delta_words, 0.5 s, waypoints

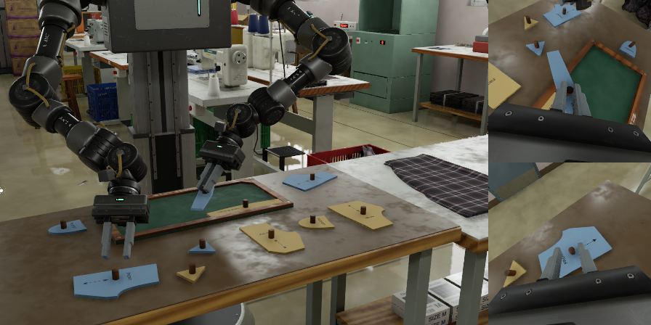R -263 507 1009, 0 66 -75, -100 0 1, 32. L -104 478 1315, -45 67 -59, -80 0 60, 13. Camera 563, 0 30 95, 100 1 0

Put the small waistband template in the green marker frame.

R left 1 tipaway 0 L left 103 away 34 cw 34 close 13
